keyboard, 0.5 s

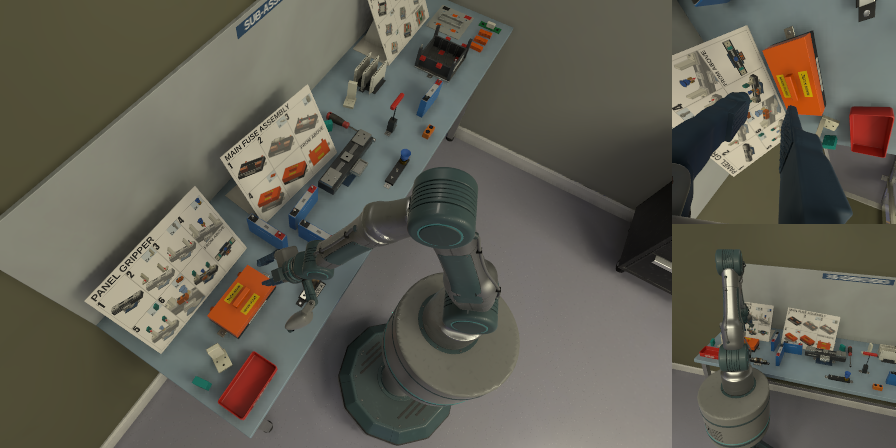R -126 1106 412, -56 82 10, 32 33 -89, 40. Base. Camera 1334, 5 88 47, 100 -6 0

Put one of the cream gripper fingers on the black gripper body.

> a60 f66 s92 k14 q11 j10
